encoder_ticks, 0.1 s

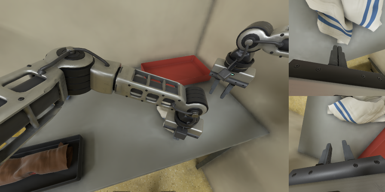R joints 100 58 -107 104 -87 81 -100, 437 -279 143, 0 0 -100, 58 82 0, 30. L joints 81 -10 -106 87 -98 75 78, 312 -123 36, 0 0 -100, -36 -93 0, 0. Torso joints 417. Base. Head 0 49. Camera 118 0 487, 66 0 -75, 0 -100 0
3191,2711,832,3235,1060,2968,912,30,2975,1939,841,3040,935,2904,2934,0,417,0,0,2048,2047,2602

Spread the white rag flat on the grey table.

3191,2711,831,3235,1060,2968,912,30,2975,1939,841,3038,936,2904,2925,16,417,0,0,2048,2047,2604
